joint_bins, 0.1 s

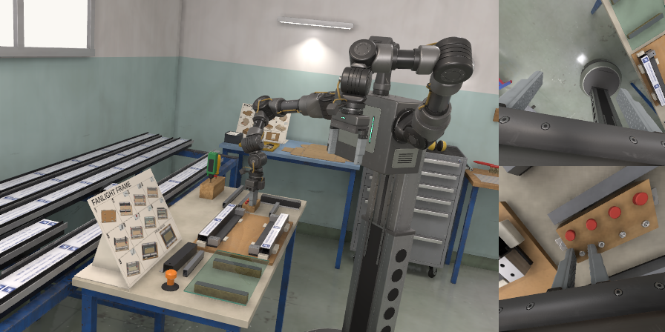R joints 64 71 -109 116 -52 -26 4, 305 -444 864, 0 0 -100, -84 -55 0, 19. L joints 144 39 -134 102 -78 38 141, 487 368 1310, 0 0 -100, 0 -100 0, 110. Torso joints 877. Base. Camera 1358 1406 1593, -47 -85 -25, -88 45 11

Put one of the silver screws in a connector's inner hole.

128 128 128 128 128 128 128 0 128 128 128 128 128 128 128 255 128 128 128 128
